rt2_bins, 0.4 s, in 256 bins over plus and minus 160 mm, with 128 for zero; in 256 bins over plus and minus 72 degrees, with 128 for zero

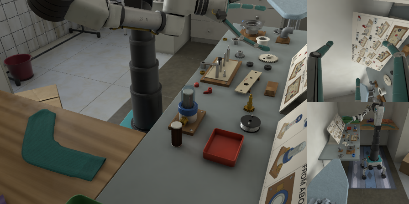R 535 -200 1088, 92 33 -20, -33 39 -86, 175, tips 0 -96 200, 83 48 200, -83 48 200. Base. Camera 543 -1125 1377, -34 76 -56, 92 38 -5

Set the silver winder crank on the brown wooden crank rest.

0 96 149 110 85 128 169 0 128 128 128 128 128 128 128 128 128 128 128 128
